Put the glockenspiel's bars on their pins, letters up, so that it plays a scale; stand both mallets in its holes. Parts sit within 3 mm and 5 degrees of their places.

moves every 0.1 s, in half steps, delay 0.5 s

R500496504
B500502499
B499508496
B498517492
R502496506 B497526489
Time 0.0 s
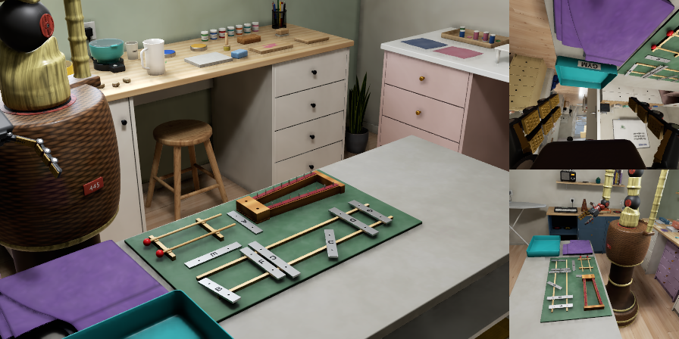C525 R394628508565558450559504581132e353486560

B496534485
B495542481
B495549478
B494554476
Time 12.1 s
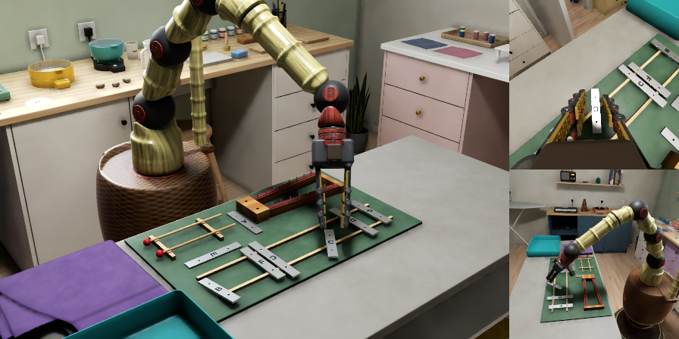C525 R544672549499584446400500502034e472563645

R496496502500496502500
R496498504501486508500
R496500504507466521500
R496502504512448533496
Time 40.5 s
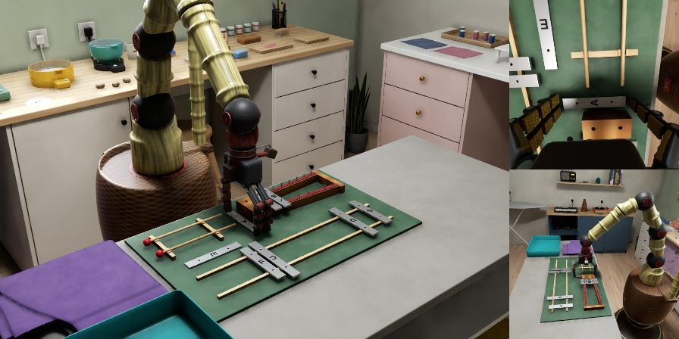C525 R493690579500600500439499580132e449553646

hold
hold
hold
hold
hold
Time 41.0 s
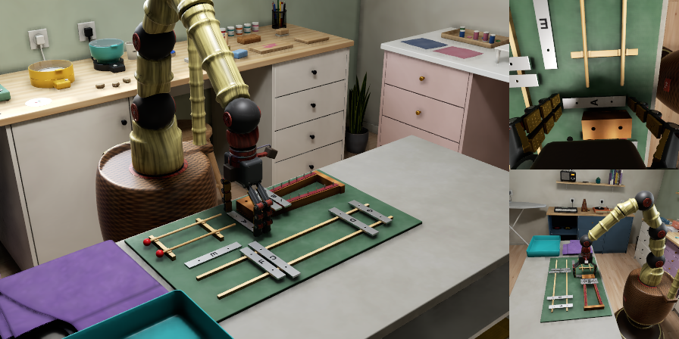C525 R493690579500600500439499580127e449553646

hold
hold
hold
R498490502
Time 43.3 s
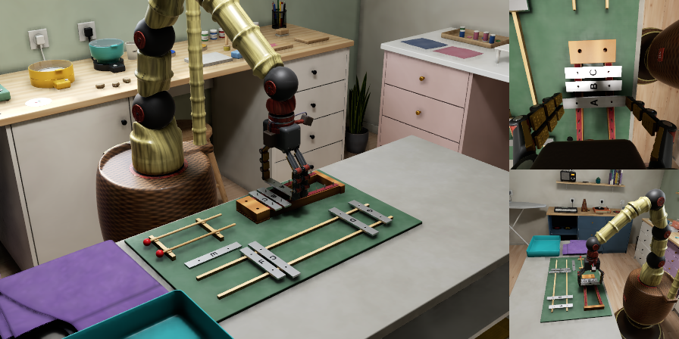C525 R517679604501600501439500579123e451550660

hold
R498498500
R496500500500502502500
R496504500
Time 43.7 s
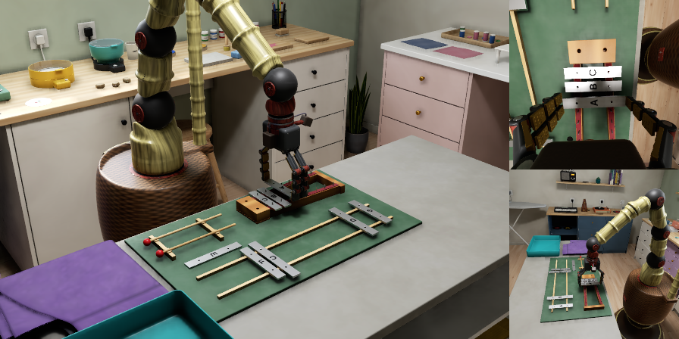C525 R517680604502600501439500579123e452549659

R496506500
R498508500
R498508500
R498508500
R496508500
hold
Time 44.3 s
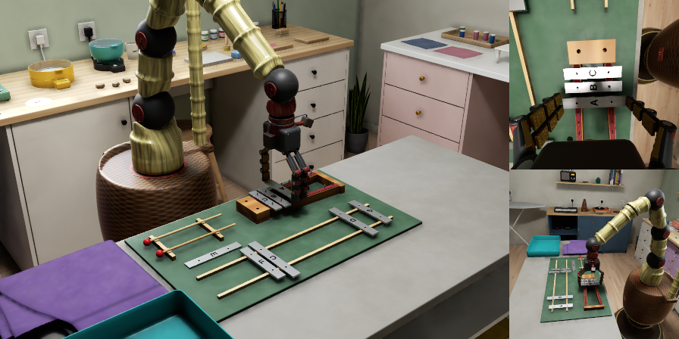C525 R517681603501600501439499580123e452550659

hold
R498496502
hold
hold
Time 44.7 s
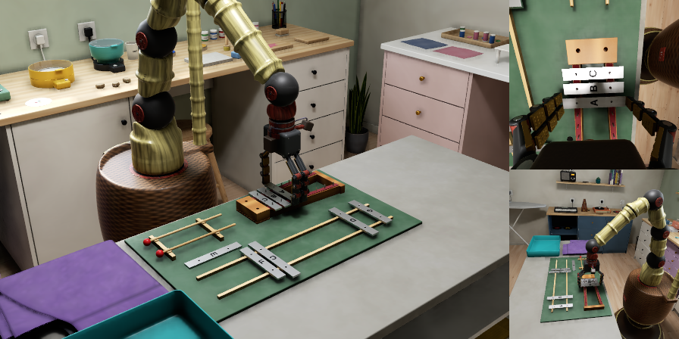C525 R517683603501600501439499580123e453550658

R498498500500500500510
R498496500500500500507
hold
hold
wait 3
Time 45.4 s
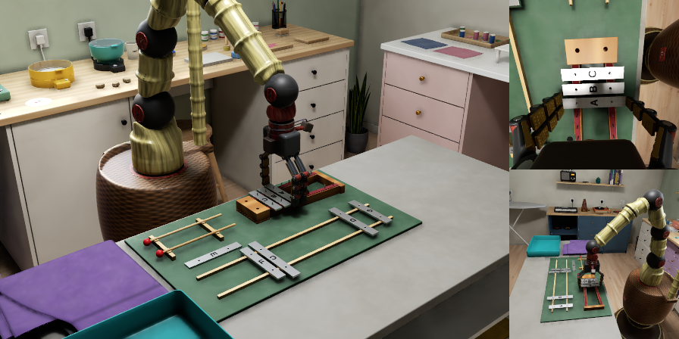C525 R517683603501600501439499580123e453550658

hold
hold
hold
R500484500
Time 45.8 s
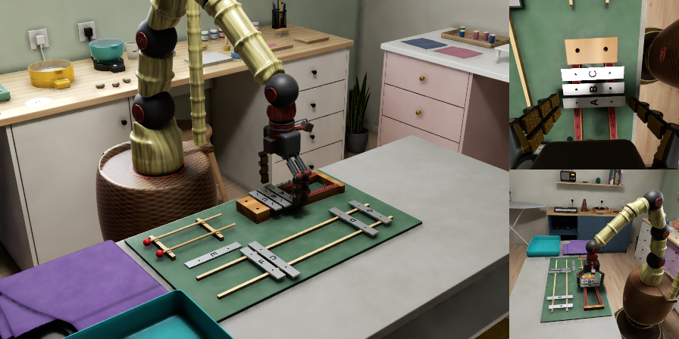C525 R517683603500600501439499580130e453550658

R508468497498496498460
R537454489492478495460
R563454482485458491460
R582466478479440490500
R582480478475430490500
R578492477470426492460
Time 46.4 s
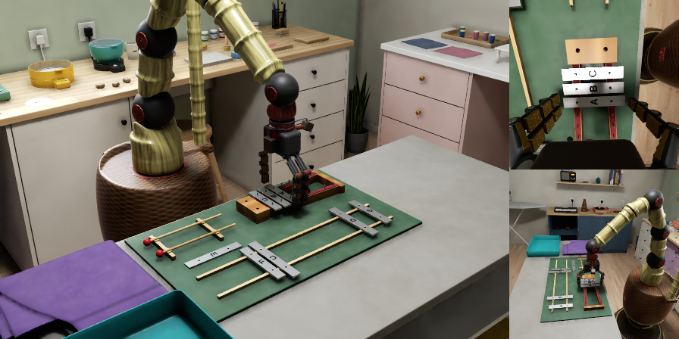C525 R517681603501600501439500579130e453550659

R572494479466426494460
R570496481464428495460
R570494481462428497460
R570496481462430501460
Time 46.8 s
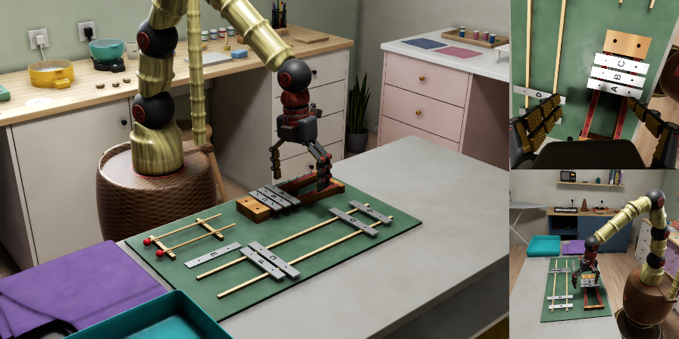C525 R532674599508599490415512550123e455550660

R572496479460432505460
R578500477457434507460
R580502478459440509465
R569508483467454508500
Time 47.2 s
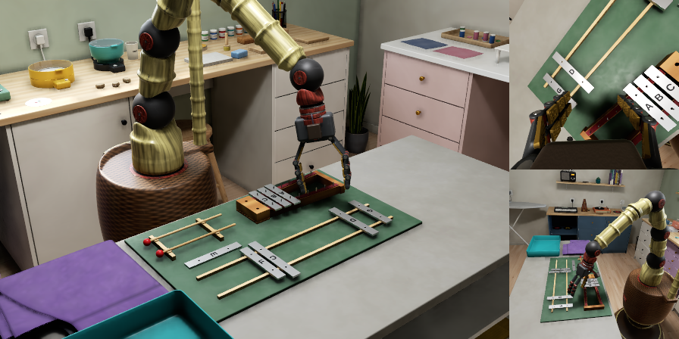C525 R547674595520595474402520499088e459551661

R553512486478470504500
R531514492488484501500
R512508495
hold
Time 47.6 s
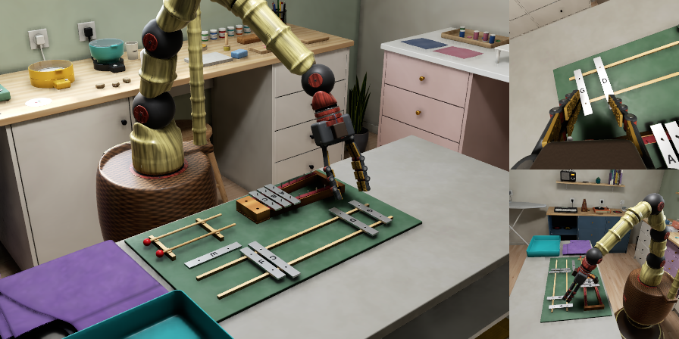C525 R561674591529588462411510456056e464553661

hold
hold
hold
R496508500
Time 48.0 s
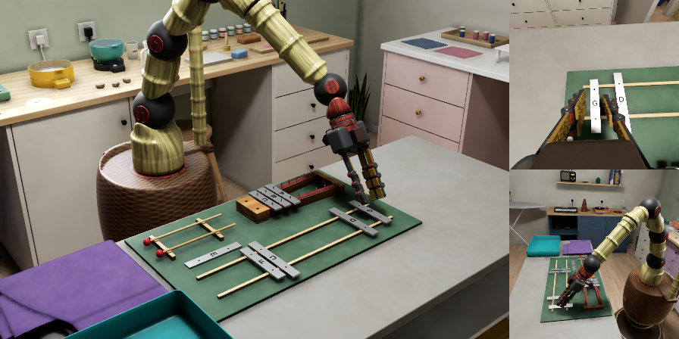C525 R571677588534583456421500439035e471558659

R496518500
R494524500
R496522500
R496514502
R498508502
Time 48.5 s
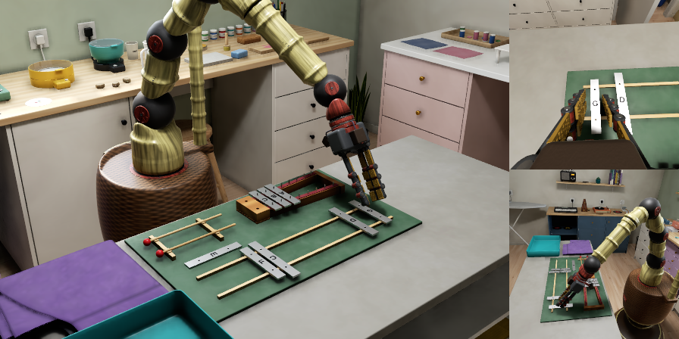C525 R571678588534583456421500439035e472558659

R498498500
hold
R498496500500500500479
hold
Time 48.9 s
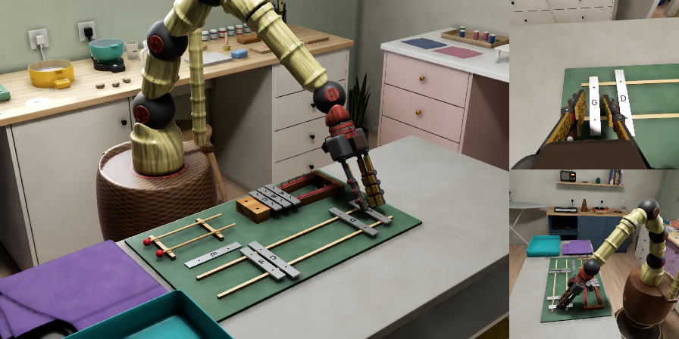C525 R570683588534583456421500439035e474560658

hold
hold
hold
hold
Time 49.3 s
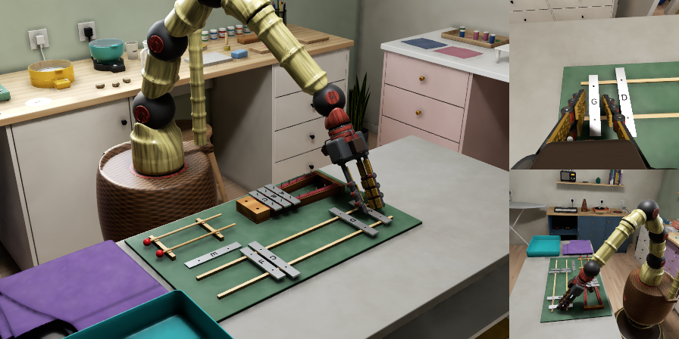C525 R570684588534583456421500439035e474560657

hold
hold
R496496500500500500492
hold
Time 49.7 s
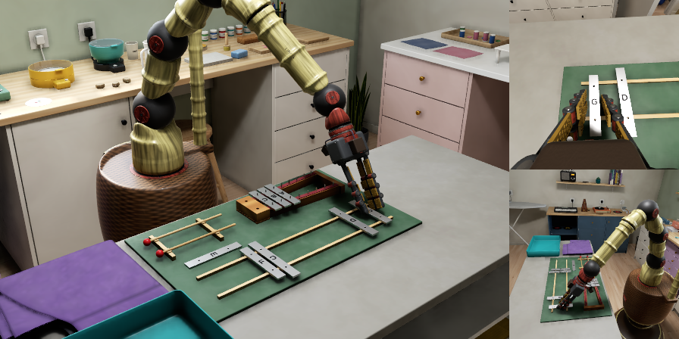C525 R570684588534583456421500439024e474560657

hold
hold
hold
hold
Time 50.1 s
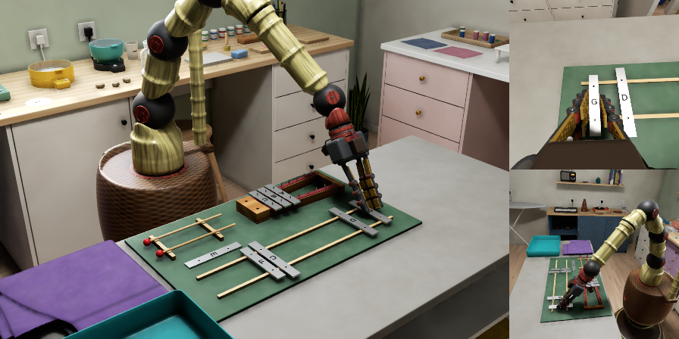C525 R570684588534583456421500439021e474560657

hold
R496480502
R488462505
R463442515
R430440529
R405452539
R388474546
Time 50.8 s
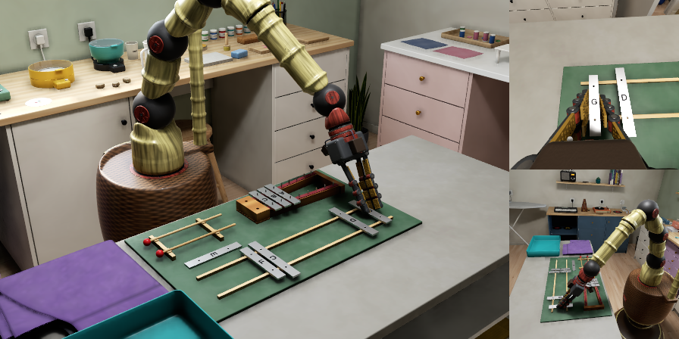C525 R570683588534583456421500439021e474560658

R382494548
R382500548
R386502548
R392504547
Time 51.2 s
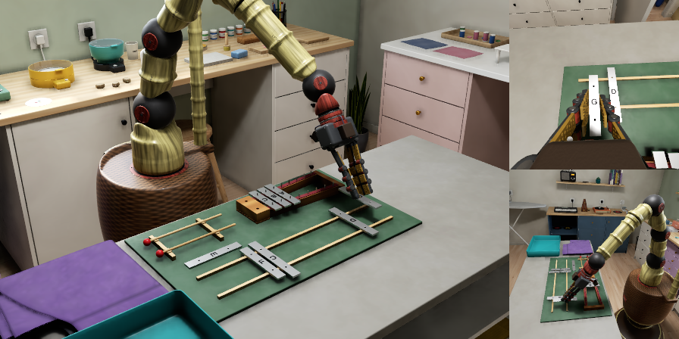C525 R561674592534583456421500439021e465555662

R411508538
R432514527
R461514515
R481510509
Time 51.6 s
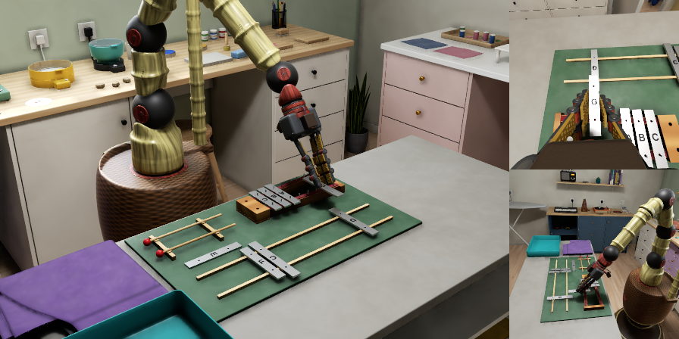C525 R536672602534583456421500439021e442547674

hold
hold
R498498500
hold
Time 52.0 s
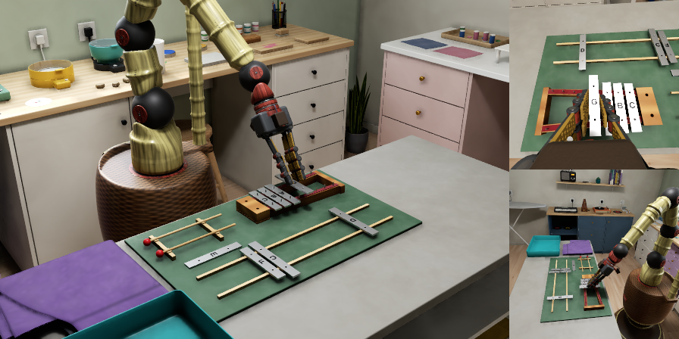C525 R522675608534583456421500439021e432547679

hold
R496498502
R494502502
R494504502
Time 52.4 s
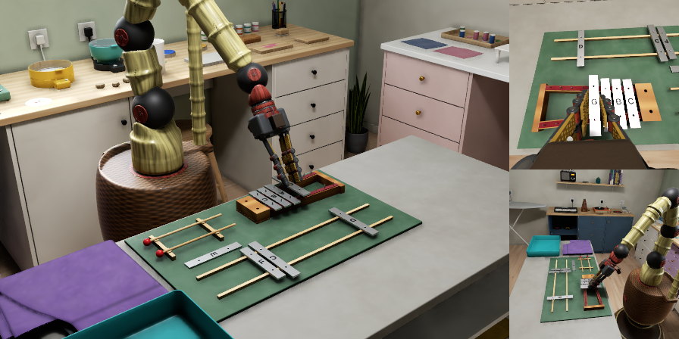C525 R522675609534583456421500439021e432547679

R496502500
R498500498
R500500496
R500502498
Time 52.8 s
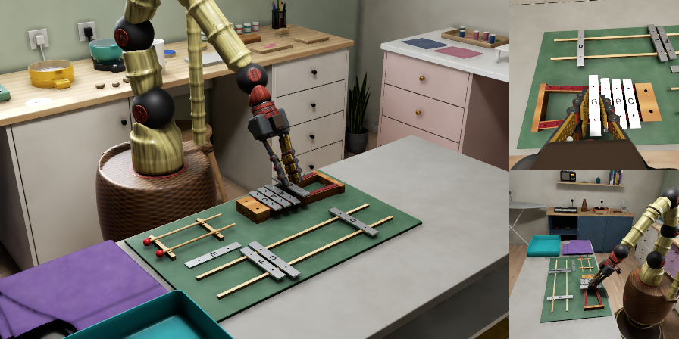C525 R521676609534583456421500439021e432547679

R498502500
R496502502
R496502500
R498502500
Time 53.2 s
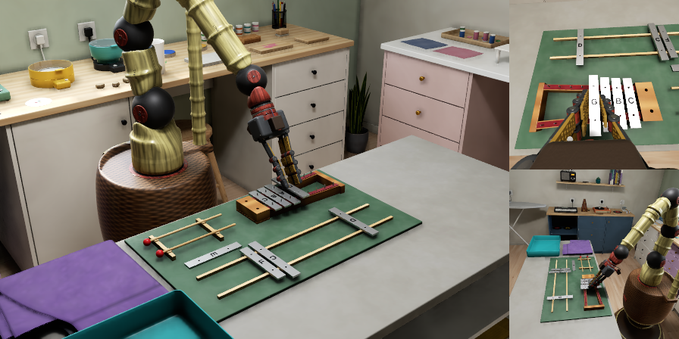C525 R521677609534583456421500439021e433547679

hold
hold
hold
R498496502500500500510
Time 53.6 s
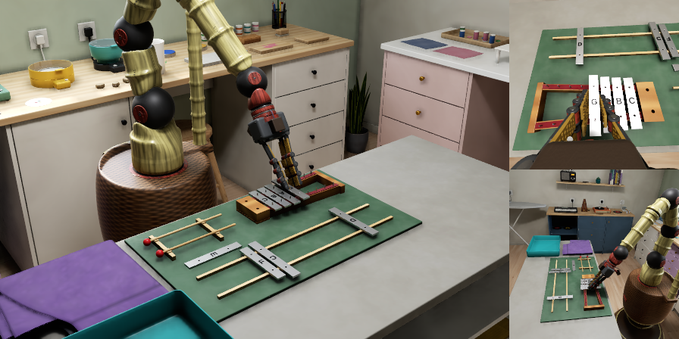C525 R521678608534583456421500439021e433548679

R498496500500500500507
hold
hold
hold
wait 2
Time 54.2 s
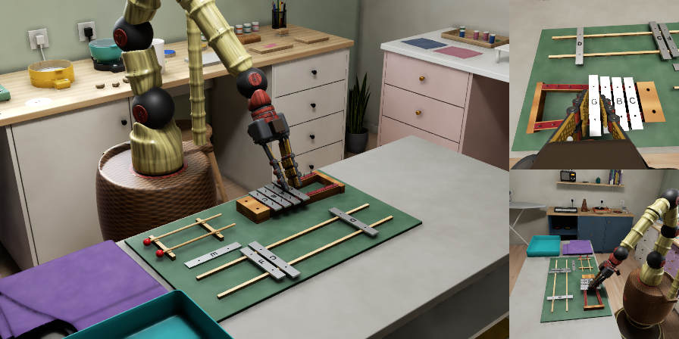C525 R521678608534583456421500439021e434548678

hold
hold
R496494500500500500503
R496484498500500500503
